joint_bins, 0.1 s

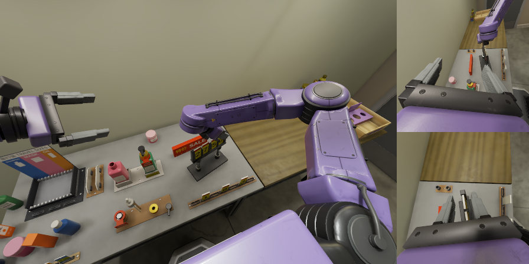R joints 103 44 68 114 17 139 91, 475 -274 1056, 15 -64 -76, -97 -23 0, 40. L joints 127 70 70 120 126 44 -73, 486 106 1280, 33 -84 -44, -90 -14 -41, 94. Torso joints 844. Base. Camera 122 -29 1555, 60 -24 -76, -37 -93 0

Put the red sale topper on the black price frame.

129 116 129 115 131 131 124 108 128 128 128 127 128 128 127 255 128 128 128 128
